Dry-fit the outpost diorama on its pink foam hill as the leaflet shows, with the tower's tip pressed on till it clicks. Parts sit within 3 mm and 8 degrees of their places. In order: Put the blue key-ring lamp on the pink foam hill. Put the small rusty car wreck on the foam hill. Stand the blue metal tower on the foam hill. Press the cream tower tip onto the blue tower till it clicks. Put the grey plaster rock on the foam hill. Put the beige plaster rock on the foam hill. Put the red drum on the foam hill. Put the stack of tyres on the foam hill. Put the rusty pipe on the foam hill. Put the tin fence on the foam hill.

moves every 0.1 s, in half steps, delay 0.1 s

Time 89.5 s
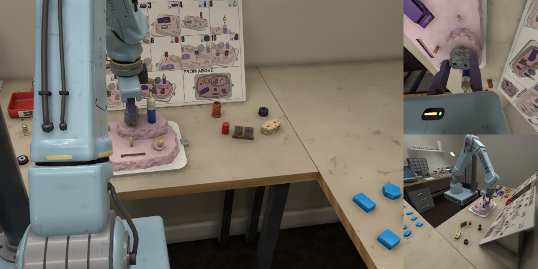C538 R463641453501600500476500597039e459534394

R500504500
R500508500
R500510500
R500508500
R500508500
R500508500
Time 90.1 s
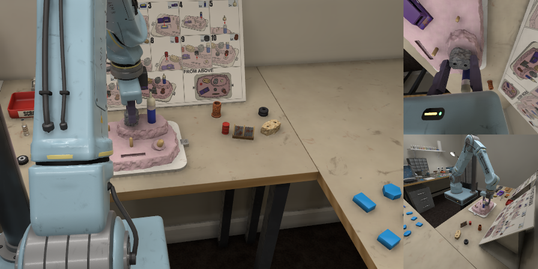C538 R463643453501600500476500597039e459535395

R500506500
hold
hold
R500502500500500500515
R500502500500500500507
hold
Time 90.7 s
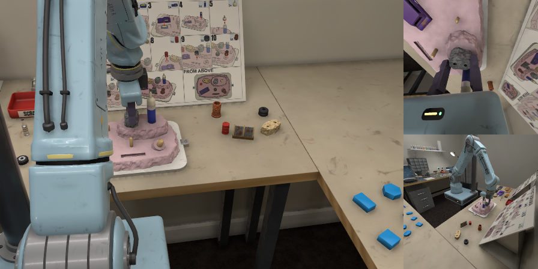C538 R462644453501600500476501597039e459535396

hold
R500496500
R499490504
R499476504
R499460502
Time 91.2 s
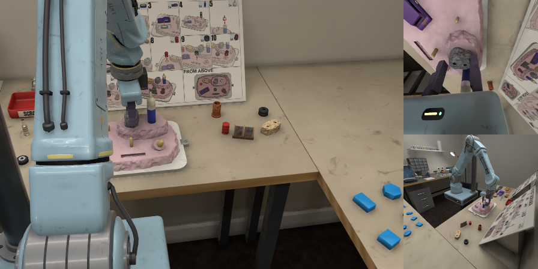C538 R462643453501600500476500597046e459535395

R500448500
R501446502
R501446502
R501446502
R500460500
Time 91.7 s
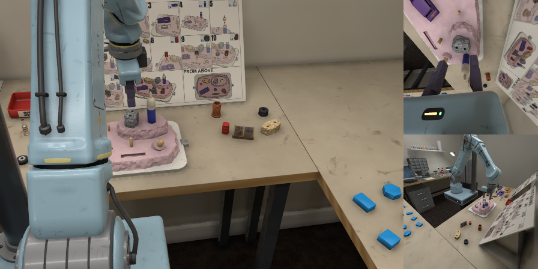C538 R462630454501600500476500597046e460530389

R500482500
R500496500
hold
hold
R532500504500496500496
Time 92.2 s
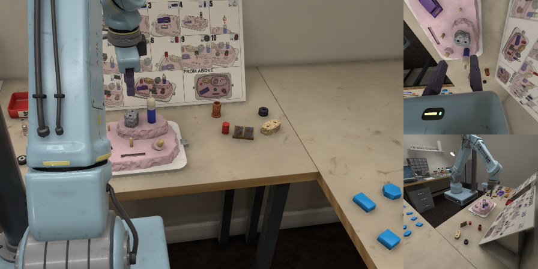C538 R463625454501600500476500597046e460528387

R562498509500492500500
R577498511501490502500
R575500511501490502500
R575500511500492500500
R580502512500490500500
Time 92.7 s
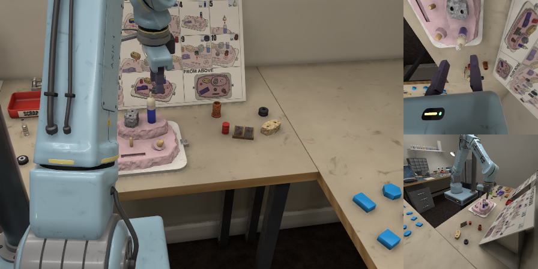C538 R479624456500600500468500595042e468529388

R584512513500488500500
R595524514500488500500
R597530516500486500500
R597530516500486500500
R597532516502486499500
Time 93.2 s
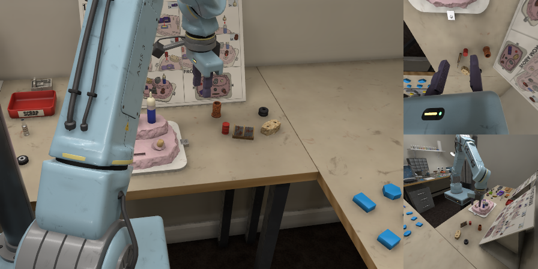C538 R504629460499600499457500590042e481535394

R599534515502486499500
R597532514499486498500
R595532514499486498500
R594530513500486500500
R594532513502486499500
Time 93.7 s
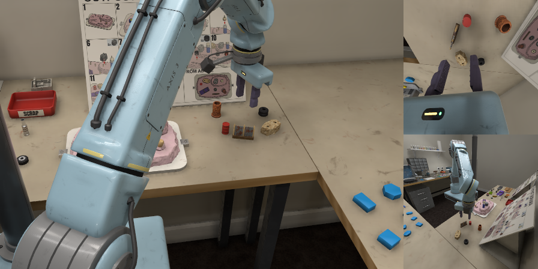C538 R530638464500600499445501584042e497546400

R577542511
R554550509500498500500
R530544505
R513528503
R504510501
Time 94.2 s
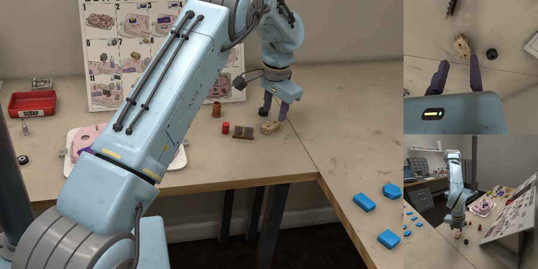C538 R546649466500600499441500581042e509559404

hold
hold
hold
R500510500
R498518501
R498522501
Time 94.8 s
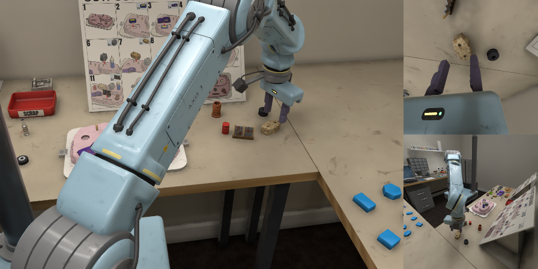C538 R546650466500600500441500581042e510561405

R498522501502500499500
R499522498
R499520498
R500518500
R500518500
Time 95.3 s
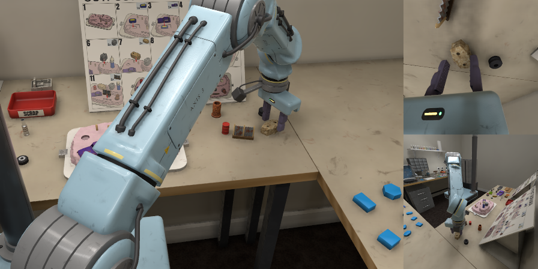C538 R546656466500600501441500581042e510563406

hold
hold
R500500500
R500500500500500500486
hold
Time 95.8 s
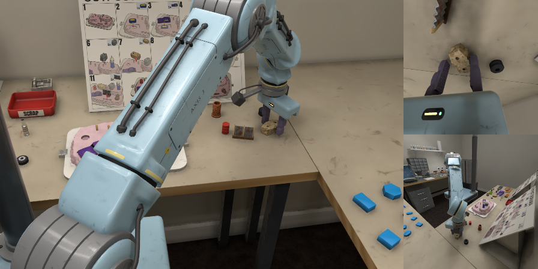C538 R546659466500600501441500581042e511564406

hold
hold
hold
R500500500500500500497
R500500500500500500497
R500500500500500500497
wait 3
R498488501
R496474501
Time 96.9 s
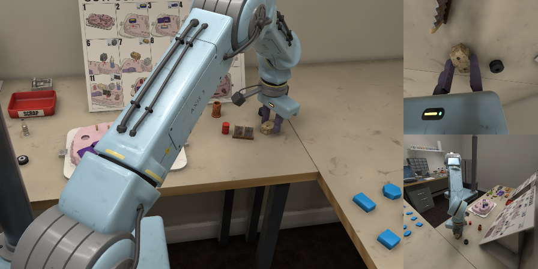C538 R546659466500600500441500581031e511564406

R498466499
R499466498
R499468498
R495468497500498500500
R482460488500490500500
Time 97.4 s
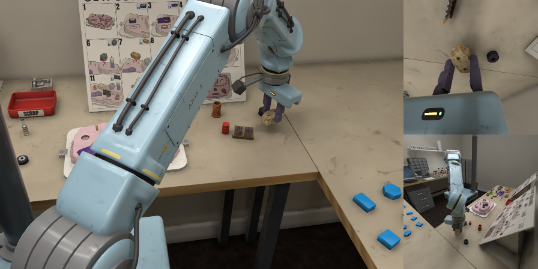C538 R545650466500600501441500581031e509560404

R470450479498482501500
R462446475498480501500
R461450477500478500500
R457466476500472500500
R454486475498468501500
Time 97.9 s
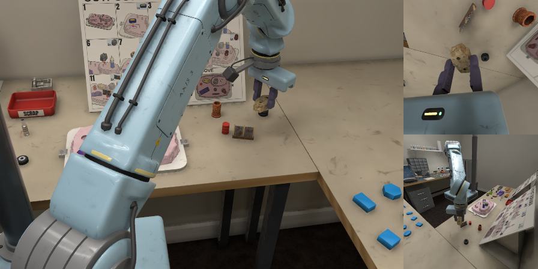C538 R537637460500600500428500569031e504548397

R450494474498468501500
R451494471500468500500
R451494471500468500500
R453496471500468500500
R452494473500466500500
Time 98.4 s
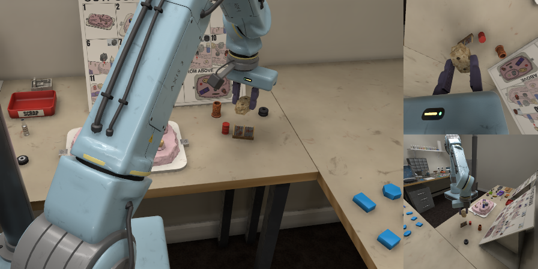C538 R523635453500600500410500544031e499539391

R452492473500466500500
R450492474500468500500
R450492474500468500500
R450494474498468501500
R450496476498468501500
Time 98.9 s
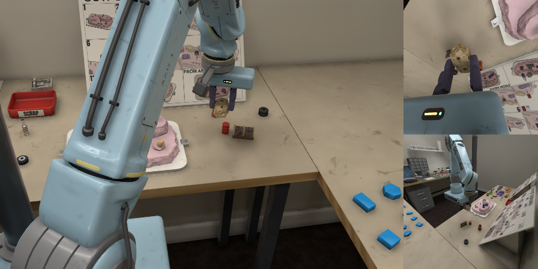C538 R510633446500600500401500515031e494532384

R449498478500466500500
R452500484500466500500
R455500485500466500500
R453500487501466502500
R453500485501466502500e480490493
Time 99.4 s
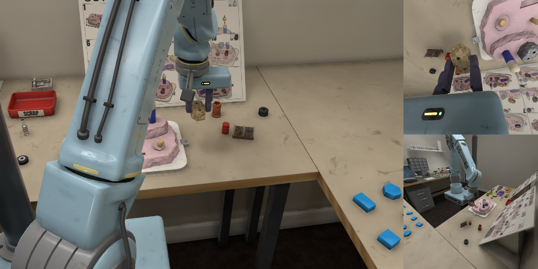C538 R497633441500600500402500482031e490528380

R455498485500468500500
R453498485500468500500
R453500487500466500500
R453502487500466500500
R453500485500466500500
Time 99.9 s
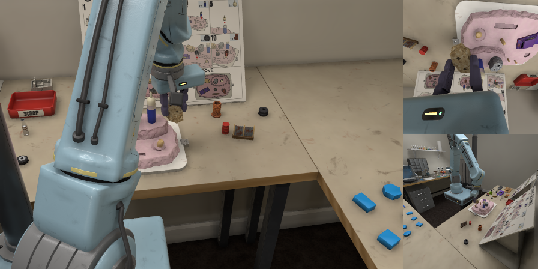C538 R484633437500600500412500452031e486525378

R453500487500466500500
R451502488498468501500
R453502496500468500500
R455502503500466500500
R458504507500466500500
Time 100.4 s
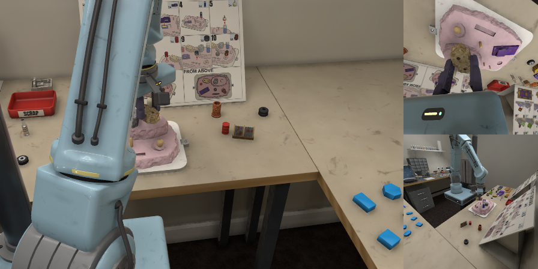C538 R471633435500600500431500428031e482524378

R460506506500468500500
R458506507500468500500
R459504509500468500500
R457504509500466500500
R459504509500466500500
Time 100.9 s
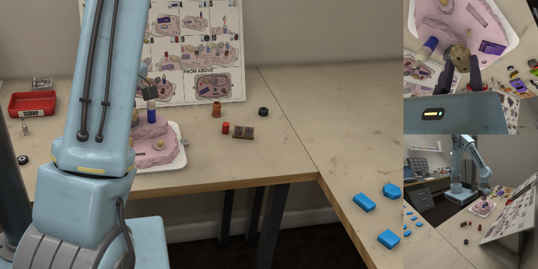C538 R460635437500600500457500410031e480526382

R459506509501468502500
R461506508501470502500
R468512512500476500500
R476520521500482500500
R481524522500486500500
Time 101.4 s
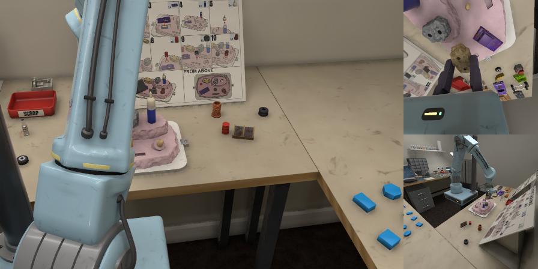C538 R450637440500600500483500402031e478529387

R483522521500488500500
R488518511
R495516505
R499514502
R501512502
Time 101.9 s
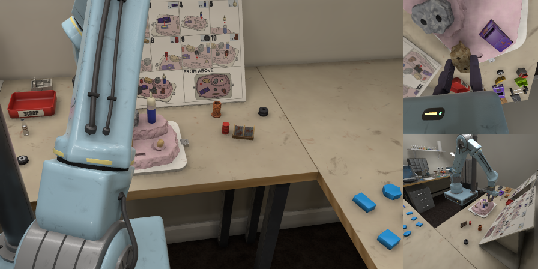C538 R447643443500600500489500401031e476534393

hold
R500502500
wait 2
R499506502
R497512503498500501500
R497516503
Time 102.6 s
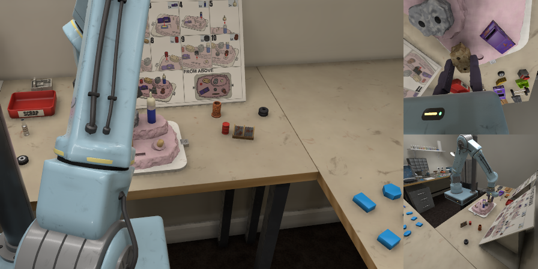C538 R447644444500600500489500401031e476535395

R498512501
R500506500
hold
hold
hold
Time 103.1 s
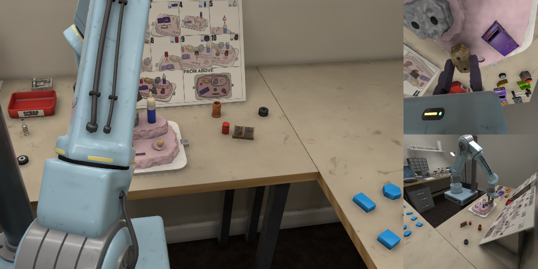C538 R446647444500600499489499401031e476537397

R499502498
R501504498
R502508499
R501508502
R499508502
R500506500
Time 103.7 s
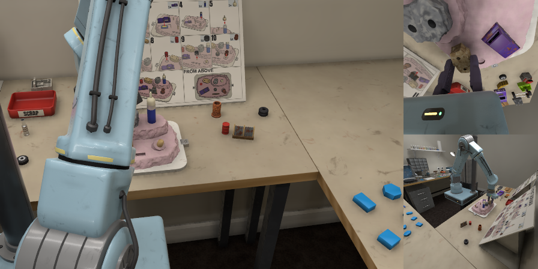C538 R446648444500600499489499401031e476537397

R500504500
hold
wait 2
R500502500
R500506500
R501508498
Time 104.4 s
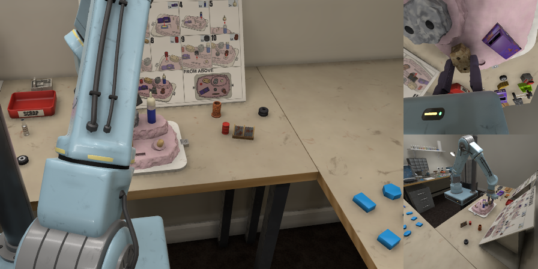C538 R446649444500600499489499401031e476538398

R501508498
R499506498
R499508498
hold
hold
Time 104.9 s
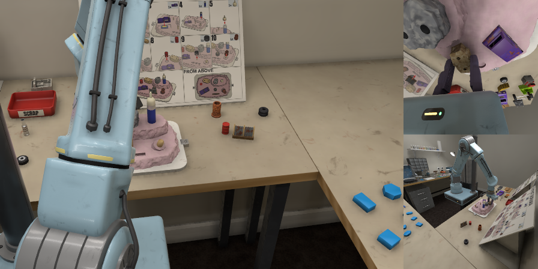C538 R446651444500600499489499401031e476539399

R502502499500500500514
R502502499500500500507
R500500500
hold
hold
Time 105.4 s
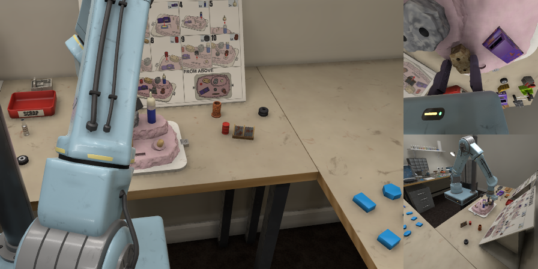C538 R447652444500600499489499401038e476539399

R499492498
R499482496
R498466494
R497452495
R497444497
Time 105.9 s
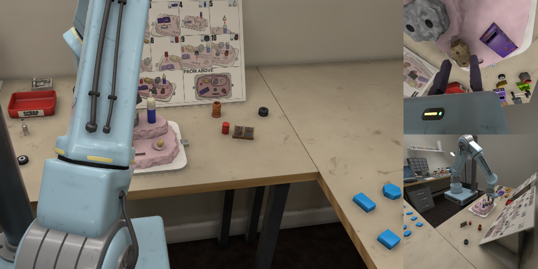C538 R446646443500600499489499401038e476537397

R498448499
R501468502
R500490500
hold
hold
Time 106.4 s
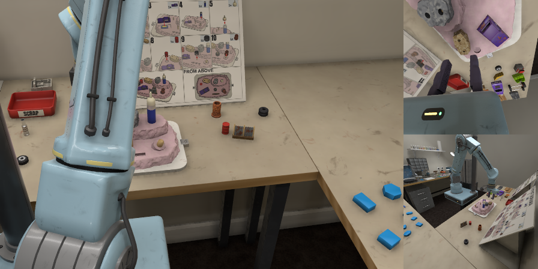C538 R446637443500600499489499401038e477532391

R521492486500514500492
R544482472500530500500
R555476465500536500500
R556480469499536498500
R558490483499536498500
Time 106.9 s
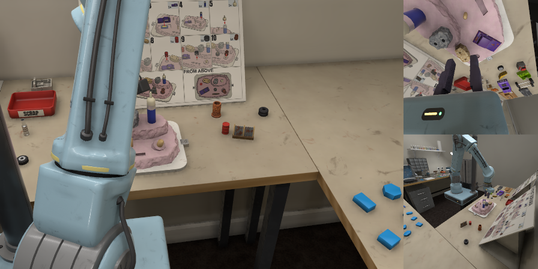C538 R455634437500600499469499405030e479527384

R558498499498534501500
R558502508498532501500
R557500506499532498500
R555500504500532500500
R555500506500534500500
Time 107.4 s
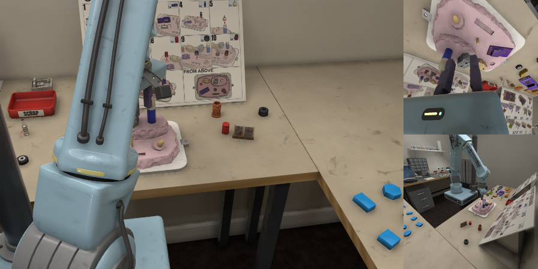C538 R470633436500600499441499420030e483525380

R555502506499534498500
R553502507499532498500
R555502506500532500500
R558504508500532500500
R555510521502532499500
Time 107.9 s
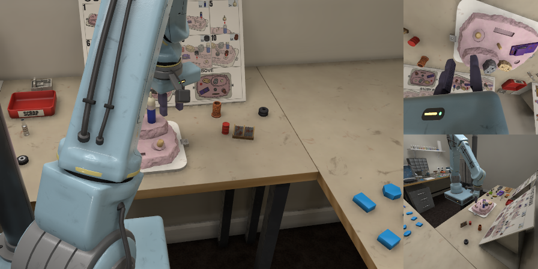C538 R486633438500600499419499442030e488526379

R555518535500532500500
R558524541499530498500
R560524540499530498500
R558522541502532499500
R559524543502532499500
